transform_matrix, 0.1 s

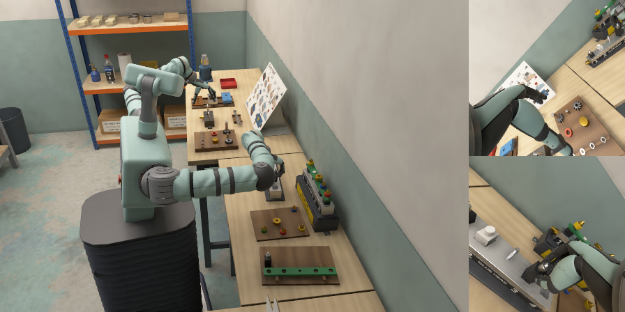R 551 -8 87, 0 0 -100, 95 -31 0, 12, tips 13 26 104, 18 55 105, 3 47 103. L 351 423 265, 0 0 -100, -100 0 0, 81, tips 13 10 103, 18 -89 104, 3 -90 105. Base. Camera 57 -1152 1002, 22 80 -55, 96 -28 -1
right matrix: 0.308 0.951 -0.002 0.551 0.951 -0.308 0.005 -0.008 0.004 -0.003 -1.000 0.087; gripper: 0.012; thumb: 0.013 0.026 0.104; index: 0.018 0.055 0.105; middle: 0.003 0.047 0.103
left matrix: -0.001 -1.000 -0.002 0.351 -1.000 0.001 -0.002 0.423 0.002 0.002 -1.000 0.265; gripper: 0.081; thumb: 0.013 0.010 0.103; index: 0.018 -0.089 0.104; middle: 0.003 -0.090 0.105
base: 0.000 0.000 0.000

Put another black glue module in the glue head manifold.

right matrix: 0.308 0.951 -0.001 0.551 0.951 -0.308 0.004 -0.007 0.004 -0.003 -1.000 0.086; gripper: 0.000; thumb: 0.017 0.043 0.098; index: 0.017 0.039 0.100; middle: 0.004 0.047 0.102
left matrix: -0.001 -1.000 -0.001 0.351 -1.000 0.001 0.000 0.423 0.000 0.001 -1.000 0.265
